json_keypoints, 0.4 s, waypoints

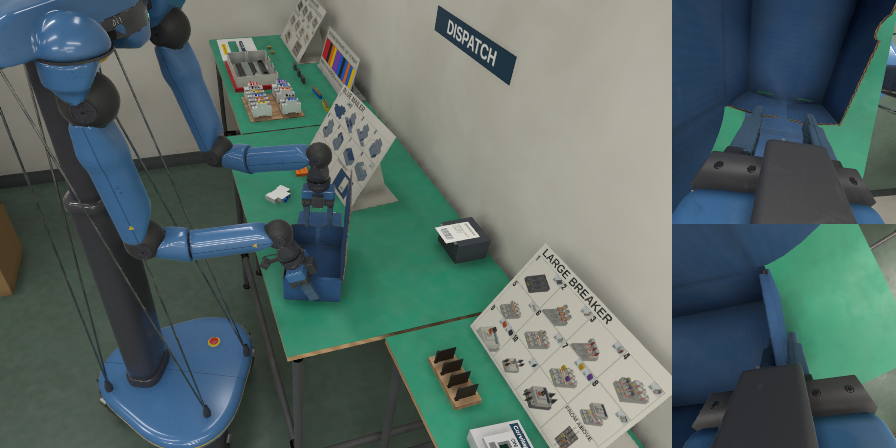R 509 -112 29, 41 2 -91, 7 -100 0, 14. L 489 123 91, 2 -8 -100, -100 -7 -1, 58. Base. Camera 640 -1103 1076, -6 78 -63, 99 11 4
{"right": {"points": [460.2, -115.0, 138.3, 508.1, -95.3, 28.7, 510.3, -129.1, 28.8]}, "left": {"points": [487.0, 133.0, 210.2, 450.6, 120.2, 90.2, 528.0, 125.6, 91.2]}, "base": [0.0, 0.0, 0.000]}

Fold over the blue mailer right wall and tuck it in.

{"right": {"points": [459.0, -114.2, 111.7, 506.7, -96.1, 2.0, 508.6, -125.0, 1.9]}, "left": {"points": [489.8, 133.2, 201.4, 451.0, 120.4, 81.9, 529.4, 125.8, 81.8]}, "base": [0.3, 0.0, 0.000]}
